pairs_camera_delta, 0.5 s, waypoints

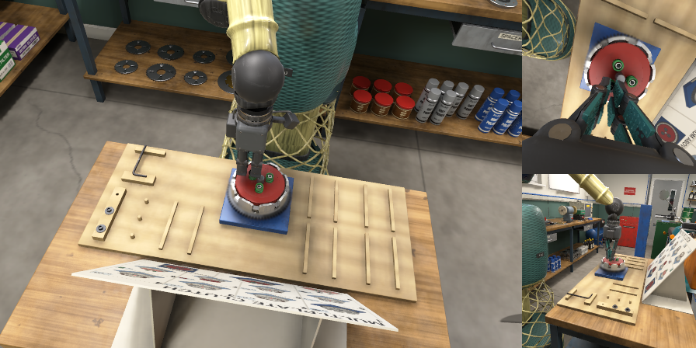R -24 -16 819, -8 62 78, -11 77 -63, 8. Camera 752, 8 -62 -78

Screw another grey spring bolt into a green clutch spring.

position x=+0 y=-2 z=-1 rotation rx=+0.1 ry=-0.2 rz=-0.3 grip=+10
